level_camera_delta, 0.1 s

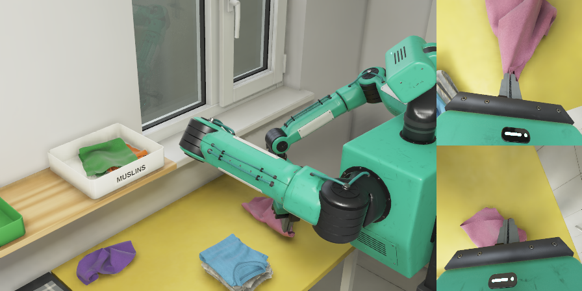R 198 1090 1593, -1 100 -1, 93 1 37, 1. L 216 1080 1381, -9 97 21, 97 4 23, 2. Base. Camera 1907, 0 49 87, 100 0 0

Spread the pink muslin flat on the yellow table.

R500488501501505499502 L496492501496510501498 B500500500
